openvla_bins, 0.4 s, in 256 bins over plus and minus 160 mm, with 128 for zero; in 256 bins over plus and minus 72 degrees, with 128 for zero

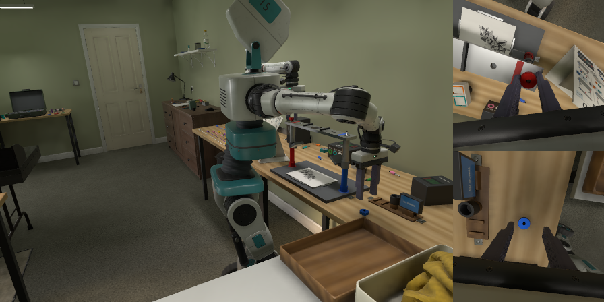R 517 157 1062, 6 96 29, -92 17 -36, 58. L 347 -178 1525, 7 95 29, -77 -14 62, 31. Base. Camera 576, -7 -95 -29

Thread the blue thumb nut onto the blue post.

132 156 146 129 127 128 115 128 128 128 128 128 128 1 128 128 128
